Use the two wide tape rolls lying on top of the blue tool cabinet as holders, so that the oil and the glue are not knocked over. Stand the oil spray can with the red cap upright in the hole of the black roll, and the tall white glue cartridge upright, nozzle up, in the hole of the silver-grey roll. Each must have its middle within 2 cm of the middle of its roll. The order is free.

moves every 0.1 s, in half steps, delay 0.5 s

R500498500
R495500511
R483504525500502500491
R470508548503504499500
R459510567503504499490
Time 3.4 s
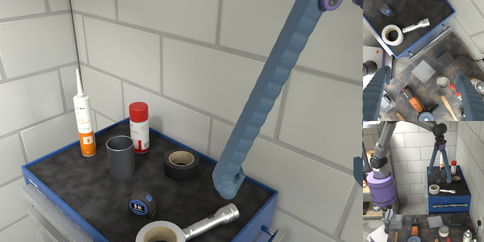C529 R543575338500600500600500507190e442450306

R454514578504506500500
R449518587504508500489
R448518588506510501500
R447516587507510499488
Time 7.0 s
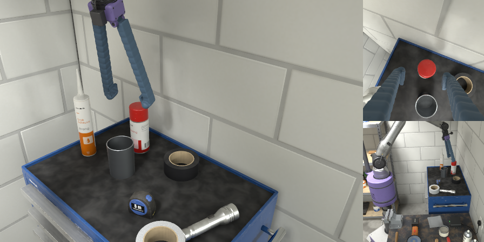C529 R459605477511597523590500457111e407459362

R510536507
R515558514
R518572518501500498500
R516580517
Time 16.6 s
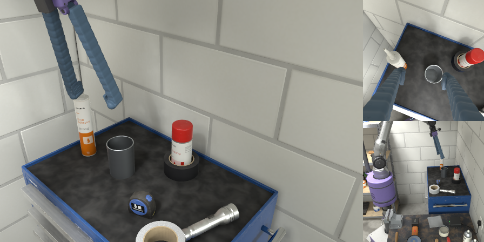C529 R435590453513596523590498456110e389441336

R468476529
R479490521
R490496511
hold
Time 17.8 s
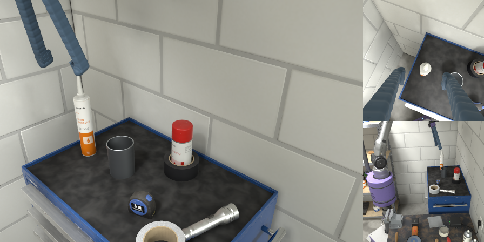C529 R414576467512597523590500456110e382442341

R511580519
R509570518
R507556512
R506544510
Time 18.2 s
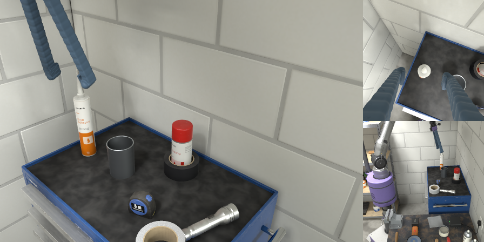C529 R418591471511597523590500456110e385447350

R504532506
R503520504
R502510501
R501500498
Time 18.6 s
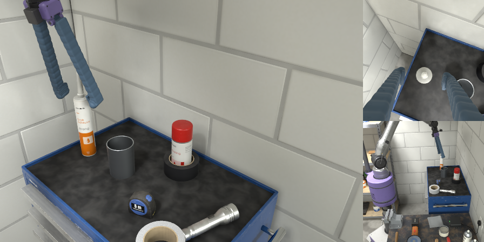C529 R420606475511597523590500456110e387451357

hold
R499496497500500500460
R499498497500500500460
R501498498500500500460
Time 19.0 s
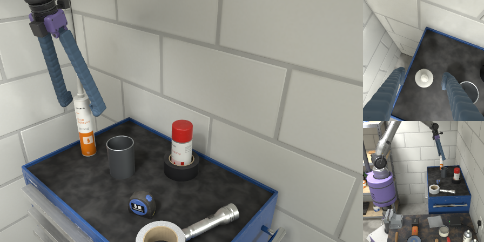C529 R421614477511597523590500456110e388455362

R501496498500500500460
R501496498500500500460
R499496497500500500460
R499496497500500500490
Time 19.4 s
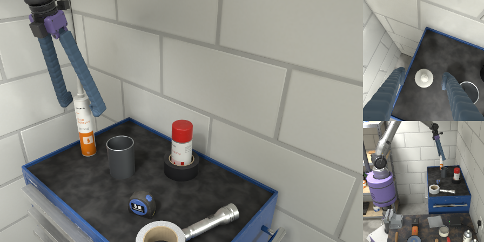C529 R421614477511597524590500456103e388455362

R499496497500500500490
R501496498500500500490
hold
hold
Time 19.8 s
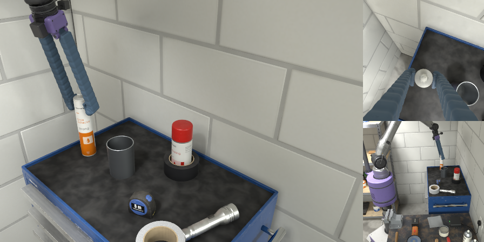C529 R421614477511597523590500456048e388455362

hold
hold
R500478496
R500456491
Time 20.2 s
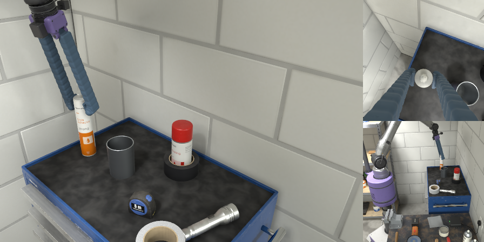C529 R421614477511597524590500456048e388455362

R503434475
R510426456
R515434432
R520448412
R525462403
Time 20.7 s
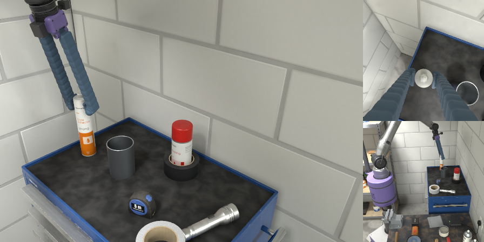C529 R421611477511597523590500456048e388453360

R528472400497500501500
R532478402
R538478403
R545478406
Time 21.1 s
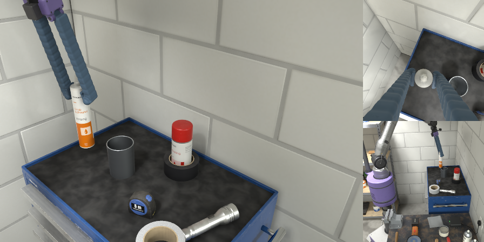C529 R423598466511596525590501457048e387444344

R551480409
R558482412
R561482414
R564484418
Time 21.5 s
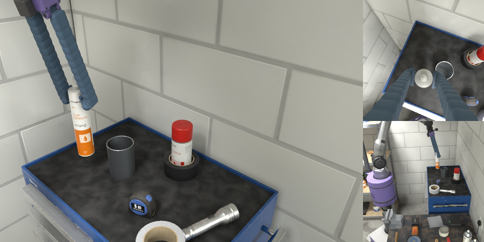C529 R430593444510596525590502457048e387437327

R566488419
R570492420
R571494421
R571496423
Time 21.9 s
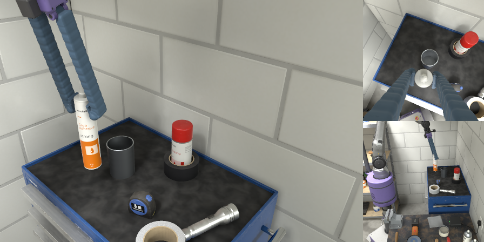C529 R442590425509596525590502457048e388434314

R572498424
R573502427
R575506427
R572510428
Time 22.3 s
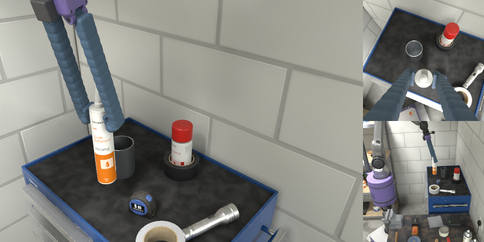C529 R455588410509596525590503457048e389433307

R569512431
R558514444
R549516455
R534516470
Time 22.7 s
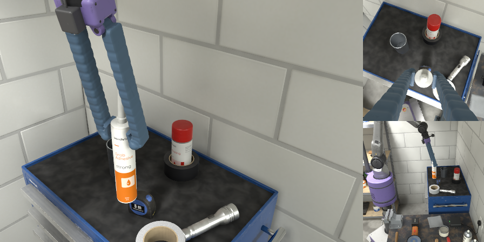C529 R473589391509596525590503457048e394433302

R519512483
R509506491
hold
hold
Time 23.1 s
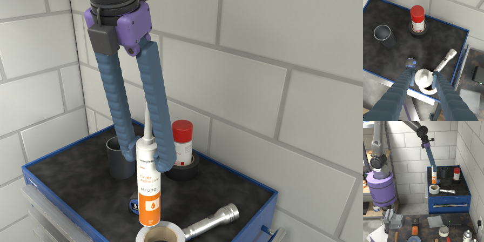C529 R487593378509596525590502457048e400434302

hold
hold
hold
R500496500
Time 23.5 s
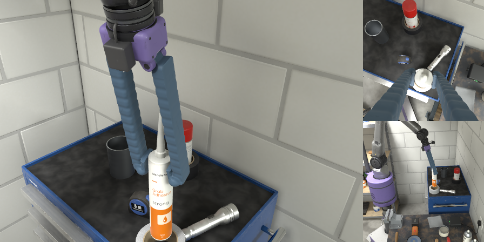C529 R491596374510597524590501457048e402434302

hold
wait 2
R497514496
R496536494
R498550495
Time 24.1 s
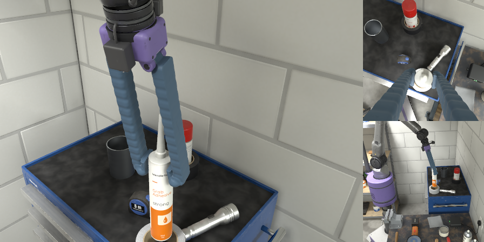C529 R491596375510597524590501457048e402434302

R497552496
R498546499
R500534500
R499522497
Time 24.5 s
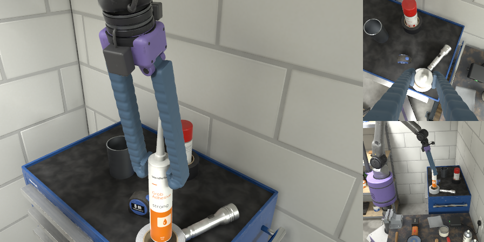C529 R490599374511597524590501457048e403434303

R501512498
R499504497
hold
hold
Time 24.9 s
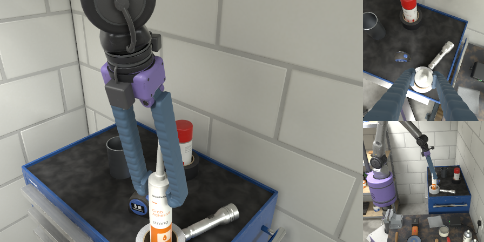C529 R490610374511597524590501457048e409436306

R500498500500500500540
R500498500500500500540
R500498500500500500540
R500498500500500500530
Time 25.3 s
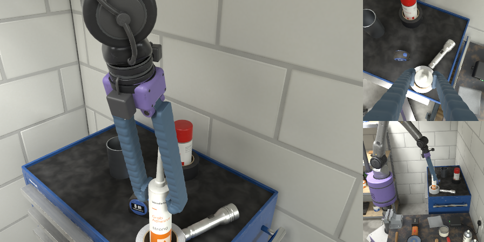C529 R490614374511597524590501457048e411437308

hold
hold
R497488496
R495472491
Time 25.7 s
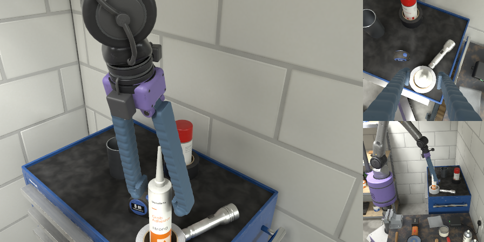C529 R490614374511597524590501457088e411438308

R492450485
R490428480
R489414477
R488406474
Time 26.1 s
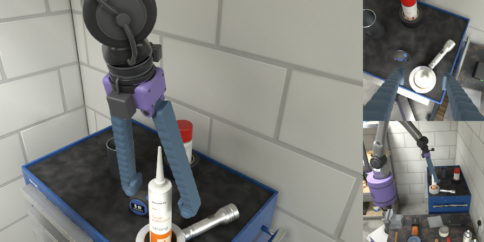C529 R490613374511597524590501457110e411437307

R486402473
R486400473
R486404473
R488408474
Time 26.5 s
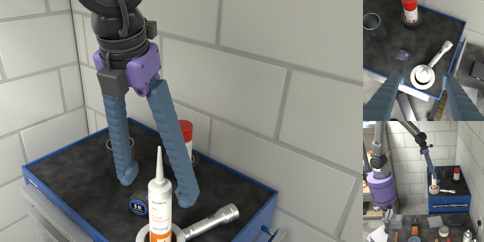C529 R488599370511596524590501457110e400434300

R490416480
R491428482
R494446486
R496462489
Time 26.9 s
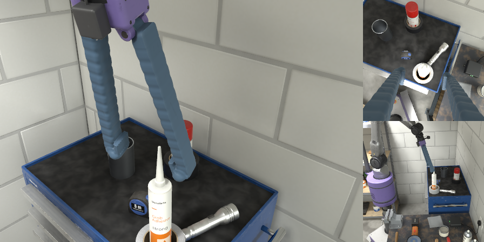C529 R485577364511596524590501457110e387430292

R498478495
R499490497
hold
hold
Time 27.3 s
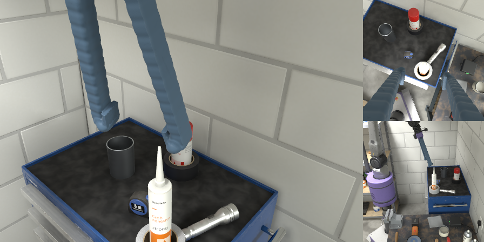C529 R483563360511596524590501457110e380430288

hold
hold
hold
hold
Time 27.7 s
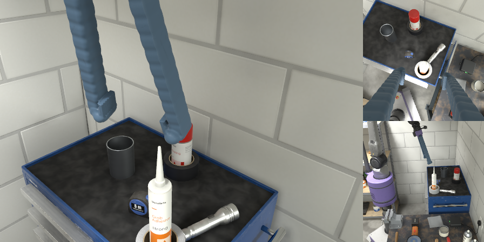C529 R483559359511597524590501457110e378430287

hold
hold
hold
hold
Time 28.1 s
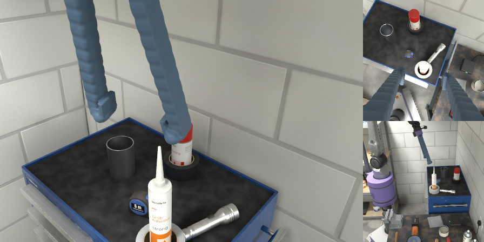C529 R483559359511597524590501457110e378430287

hold
hold
hold
hold
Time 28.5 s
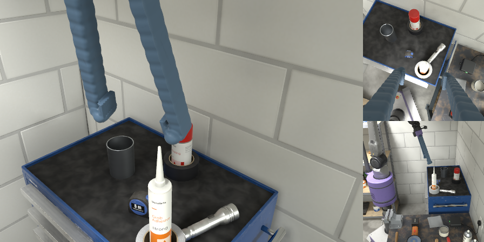C529 R483559359511597524590501457110e378430287

done
